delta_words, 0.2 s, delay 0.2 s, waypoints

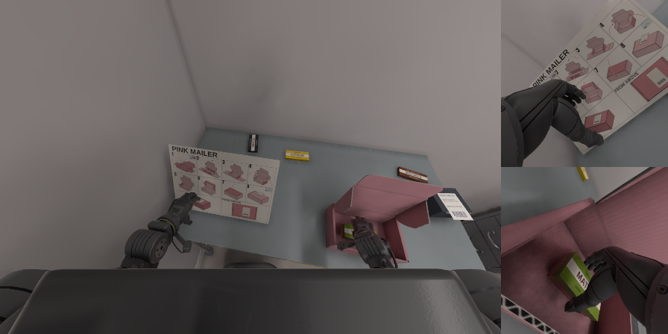R 422 703 157, 35 93 -8, 22 0 97, 70, tips 13 -2 105, 18 81 106, 4 80 106, -11 83 102, -23 80 90. L -200 574 204, 6 96 27, -20 28 -94, 70, tips 12 2 104, 17 -80 106, 3 -81 106, -11 -81 102, -23 -79 90. Base. Head 0 56. Camera 736, 0 83 56, 100 0 0

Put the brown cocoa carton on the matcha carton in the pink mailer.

R up 10 tipaway 0 open 1t500500500i500500500m500500500r500500500l500502499 L right 0 tipaway 0 open 1t500500500m500499500r500500500l500498499 B500501500 E502499
